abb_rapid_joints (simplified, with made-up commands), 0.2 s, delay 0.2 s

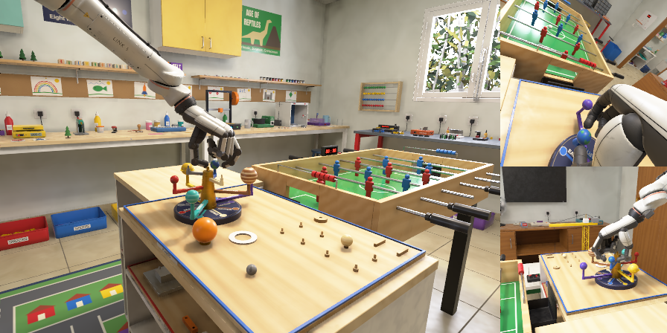R joints -17 26 96 -56 46 66, 714 113 899, 1 1 -100, 86 -51 0, 21, tips 24 37 154, 24 96 157, 9 63 97, -14 60 86, -31 56 77. Torso joints 452. Base. Camera 292 -677 1101, 56 80 -21, 82 -57 2
MoveAbsJ [-17.4,26.0,96.4,-56.2,46.0,66.3], v10, fine, tool0;
g_MoveTo 21.0;
Set_thumb [23.8,36.8,154.4];
Set_index [24.2,95.7,156.8];
Set_middle [9.3,62.7,97.0];
Set_ring [-14.1,59.8,85.5];
Set_little [-30.9,56.4,77.3];
Set_torso [451.7];
Set_base [0.0,0.0,0.0];

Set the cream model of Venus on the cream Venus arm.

MoveAbsJ [-17.1,24.3,95.3,-54.6,48.3,62.5], v150, fine, tool0;
g_MoveTo 20.2;
Set_thumb [23.7,37.8,154.4];
Set_index [24.1,95.8,156.7];
Set_middle [8.8,61.7,104.6];
Set_ring [-14.1,57.5,93.5];
Set_little [-29.8,54.1,82.3];
Set_base [0.1,-0.1,0.0];
